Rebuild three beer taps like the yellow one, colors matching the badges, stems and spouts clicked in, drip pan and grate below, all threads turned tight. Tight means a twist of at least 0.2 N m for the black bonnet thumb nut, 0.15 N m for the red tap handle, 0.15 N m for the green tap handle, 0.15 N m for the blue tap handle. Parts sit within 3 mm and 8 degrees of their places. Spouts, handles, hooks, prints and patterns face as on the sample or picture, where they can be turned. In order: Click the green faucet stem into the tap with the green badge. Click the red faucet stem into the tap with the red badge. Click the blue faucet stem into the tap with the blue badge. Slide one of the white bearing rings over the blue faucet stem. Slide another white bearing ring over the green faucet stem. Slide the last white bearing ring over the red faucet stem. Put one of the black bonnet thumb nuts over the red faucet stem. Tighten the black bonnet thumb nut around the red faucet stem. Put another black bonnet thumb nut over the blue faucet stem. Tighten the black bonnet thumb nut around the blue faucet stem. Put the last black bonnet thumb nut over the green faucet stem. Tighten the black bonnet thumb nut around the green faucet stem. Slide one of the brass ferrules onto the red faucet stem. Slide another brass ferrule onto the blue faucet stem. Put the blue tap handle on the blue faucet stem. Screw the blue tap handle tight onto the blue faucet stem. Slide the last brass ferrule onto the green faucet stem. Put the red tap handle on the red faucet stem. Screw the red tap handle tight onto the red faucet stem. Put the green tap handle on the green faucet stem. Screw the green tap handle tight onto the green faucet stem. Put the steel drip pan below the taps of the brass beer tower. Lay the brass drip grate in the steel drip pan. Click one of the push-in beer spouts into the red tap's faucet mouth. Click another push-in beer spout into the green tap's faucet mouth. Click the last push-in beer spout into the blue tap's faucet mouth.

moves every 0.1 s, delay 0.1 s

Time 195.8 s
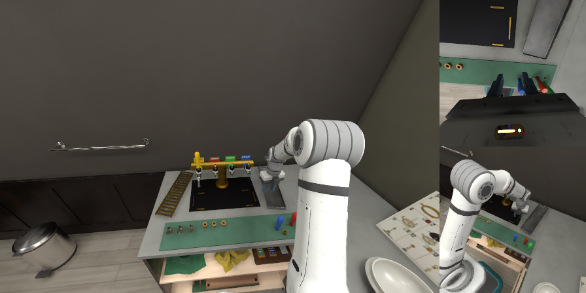C532 R568655382499600500597501526041e554537312

R521521456499495500500
R519519462499496500500
R514514472500497500500
R508508483500498500500
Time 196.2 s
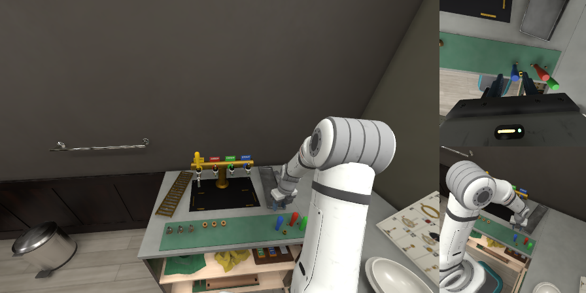C532 R577664363499600500595501532041e559534306

R504503492
hold
hold
hold
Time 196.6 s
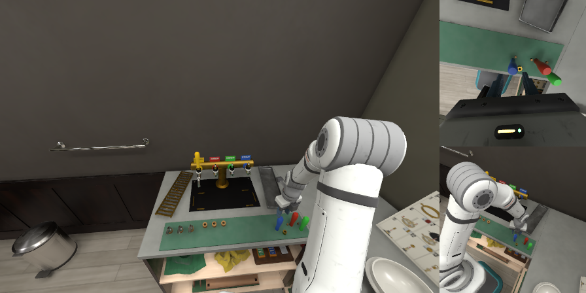C532 R579666358499600500594501534041e561534305

R500506500
R500513500
R500519501
R499522501
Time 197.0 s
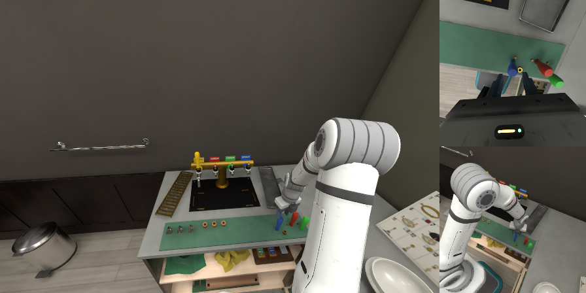C532 R579670358499600500594501534041e561535307

R499523500
R500522499
R500519500
R500515500
